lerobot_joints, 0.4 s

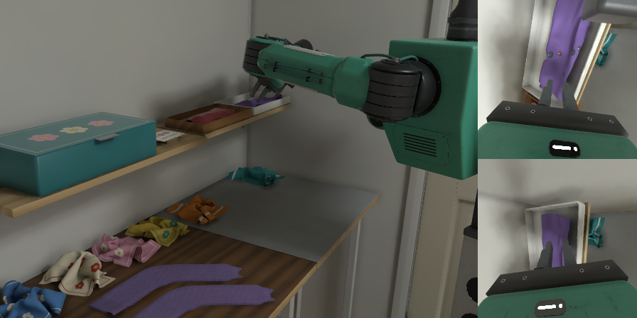R joints 62 8 -25 68 15 -88 -96, 860 -185 366, 61 -2 -79, -72 -43 -54, 20. L joints 95 3 -96 62 63 -74 -3, 808 -40 366, 58 8 -81, -74 -36 -57, 20. Torso joints 739. Base. Camera -526 1200 689, 72 -63 -30, -65 -76 3
{"right_j1.pos": 61.9, "right_j2.pos": 8.1, "right_j3.pos": -25.1, "right_j4.pos": 68.3, "right_j5.pos": 15.4, "right_j6.pos": -87.8, "right_j7.pos": -95.7, "right_grip.pos": 18, "left_j1.pos": 95.4, "left_j2.pos": 2.8, "left_j3.pos": -96.5, "left_j4.pos": 61.7, "left_j5.pos": 63.3, "left_j6.pos": -73.5, "left_j7.pos": -3.3, "left_grip.pos": 18, "t1.pos": 738.8, "forward.pos": 0.0, "left.pos": 0.0, "turn_left.pos": 0.0}

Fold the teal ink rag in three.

{"right_j1.pos": 61.6, "right_j2.pos": 9.3, "right_j3.pos": -24.4, "right_j4.pos": 75.8, "right_j5.pos": 16.5, "right_j6.pos": -95.0, "right_j7.pos": -94.5, "right_grip.pos": 18, "left_j1.pos": 98.9, "left_j2.pos": 5.0, "left_j3.pos": -96.1, "left_j4.pos": 68.7, "left_j5.pos": 65.6, "left_j6.pos": -77.5, "left_j7.pos": -0.2, "left_grip.pos": 18, "t1.pos": 738.7, "forward.pos": 0.0, "left.pos": -0.1, "turn_left.pos": 0.0}
